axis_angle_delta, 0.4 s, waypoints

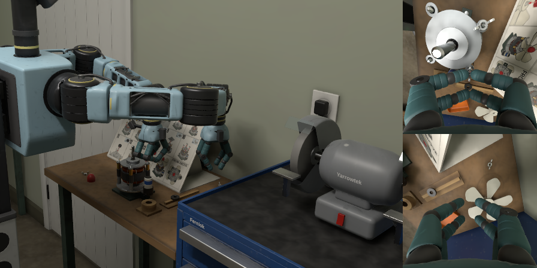R 516 -246 122, 0 0 -100, 91 -42 0, 18, tips 19 -17 131, 19 17 131, -19 17 131, -19 -17 131. L 392 -96 107, 0 0 -100, 97 24 0, 2, tips 19 9 109, 19 -9 109, -19 -6 108, -19 6 108. Base. Camera -509 -1252 705, 66 68 -32, 73 -68 3

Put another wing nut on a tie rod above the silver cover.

right gripper: 1.8; thumb: 0.0 0.0 0.0; index: 0.0 0.0 0.0; middle: 0.0 0.0 0.0; ring: 0.0 0.0 0.0
left position: 0.1 0.0 -0.3; rotation: 0.22 0.01 0.98 0.4; gripper: 0.2; thumb: 0.0 0.1 0.1; index: 0.0 -0.1 0.0; middle: 0.0 -0.1 0.0; ring: 0.0 0.2 0.0
base: 0.0 0.0 0.0
